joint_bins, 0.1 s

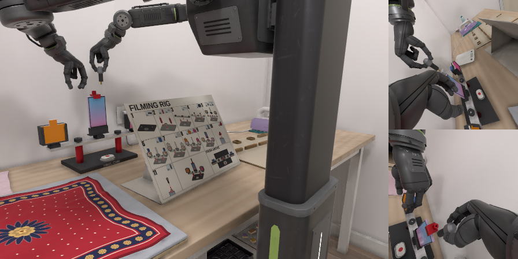R joints 96 3 -104 57 88 -47 27, 648 90 365, -2 2 -100, 84 55 0, 18, tips 13 23 104, 21 52 106, 5 54 106, -8 35 48, -18 34 44. L joints 73 45 -74 74 105 -66 -51, 589 209 308, -1 1 -100, -30 95 2, 28, tips 13 -19 105, 20 -59 105, 5 -60 105, -8 -33 54, -18 -33 49. Torso joints 874. Base. Camera -315 567 356, 68 -70 -22, -72 -70 1

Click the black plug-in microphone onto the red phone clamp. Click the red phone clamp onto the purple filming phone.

124 124 133 121 125 126 124 10 128 128 128 128 128 128 128 128 128 128 128 128 128 128 128 126 132 129 131 128 129 127 88 128 128 128 128 128 128 128 128 128 128 128 128 128 128 128 128 128 128 128
